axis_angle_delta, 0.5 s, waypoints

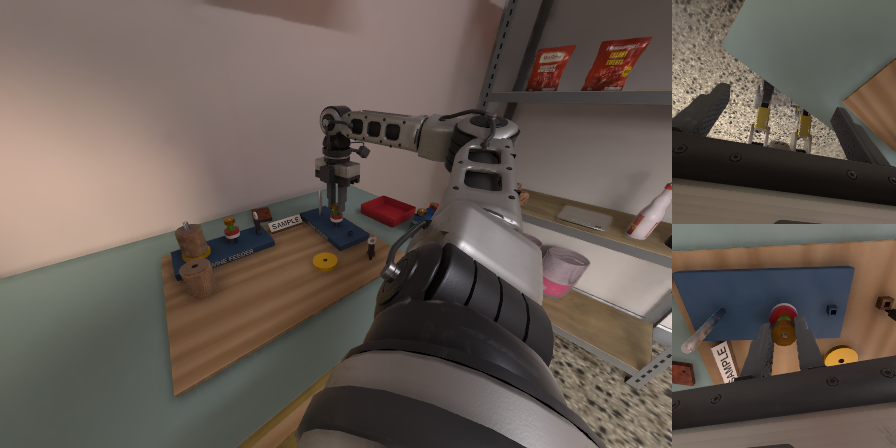R 313 -579 90, 0 0 -100, -95 30 0, 23. L 429 91 287, 0 0 -100, 0 -100 0, 110. Base. Head -65 30. Camera 79 -82 347, 37 -78 -50, -90 -43 0

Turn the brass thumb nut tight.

right position: 0.0 0.0 0.0; rotation: 0.00 0.00 -1.00 11.7; gripper: 1.4
left position: -0.1 0.1 0.0
base: 0.0 0.0 0.0
